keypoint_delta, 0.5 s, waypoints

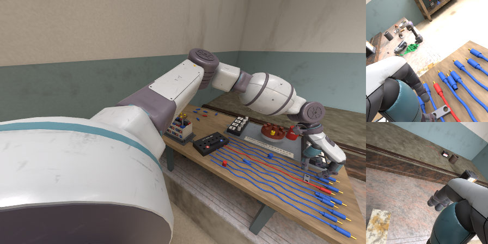R 678 138 -72, 0 100 0, 94 0 33, 119, tips 21 -14 152, 30 130 154, 6 130 155. L 544 441 342, 0 100 0, -72 0 69, 14, tips 21 -34 153, 23 -82 155, 9 -54 93. Base. Head 70 31. Camera 497, 0 52 86, 100 0 0

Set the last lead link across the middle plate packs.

R500500500 L500535500496501504503501497t500501500i500500500m499500500 B500500500
